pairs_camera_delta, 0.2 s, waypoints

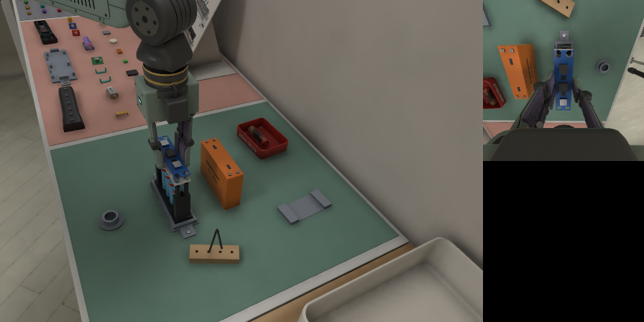R -123 -11 640, -8 74 66, -88 26 -40, 28. Base. Camera 551, 9 -74 -66

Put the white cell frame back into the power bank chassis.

position x=-1 y=+1 z=+2 rotation rx=-0.6 ry=+0.0 rz=+0.0 grip=-6 | base forward=+0 left=+0 turn_left=+0.0
